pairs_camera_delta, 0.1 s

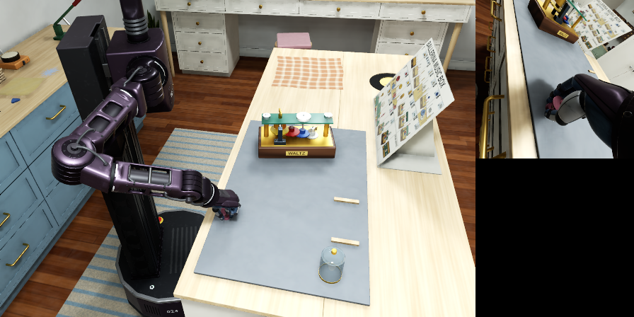R -32 157 1074, 5 77 64, 85 -37 38, 10, tips 13 27 104, 21 48 105, 5 50 105, -8 34 49, -18 34 43. Base. Camera 1704, -5 -77 -64

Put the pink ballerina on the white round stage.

position x=+0 y=-4 z=-3 rotation rx=+0.0 ry=+0.0 rz=+0.0 grip=-10 thumb thumb_x=+2 thumb_y=+14 thumb_z=-4 index index_x=-1 index_y=-6 index_z=-2 middle middle_x=+0 middle_y=-5 middle_z=-2 ring ring_x=+0 ring_y=+0 ring_z=-1 little little_x=+0 little_y=+0 little_z=-1 | base forward=+0 left=+0 turn_left=+0.0
